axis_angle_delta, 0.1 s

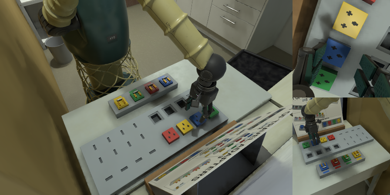R 800 75 82, -1 0 -100, -99 -10 1, 64. Camera 1062 -315 705, -55 32 -77, 55 84 -4

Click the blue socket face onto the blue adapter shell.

position: 1.3 0.0 -1.1; rotation: 0.00 0.00 -1.00 7.0
